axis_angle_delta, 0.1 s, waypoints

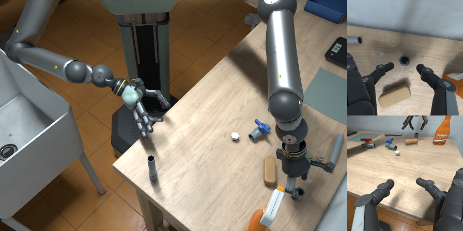R 461 47 92, 41 82 -40, 90 -43 5, 46, tips 0 -32 145, 23 101 131, 0 31 146, -23 102 129. L 755 434 85, 28 31 -91, 75 -67 0, 46, tips 0 33 145, 23 -102 130, 0 -31 146, -23 -100 131. Camera 1068 32 940, -57 5 -82, 9 100 0

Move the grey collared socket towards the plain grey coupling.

right position: 0.0 -0.1 0.0; rotation: 0.06 -0.15 -0.99 0.9; gripper: 4.6; thumb: 0.0 -0.1 0.0; index: 0.0 0.2 -0.1; middle: 0.0 0.1 0.0; ring: 0.0 0.0 0.0
left position: 0.7 0.7 -3.2; rotation: 0.07 1.00 0.04 0.5; gripper: 4.7; thumb: 0.0 0.0 0.0; index: 0.0 -0.1 -0.1; middle: 0.0 0.0 0.0; ring: 0.0 -0.2 -0.2
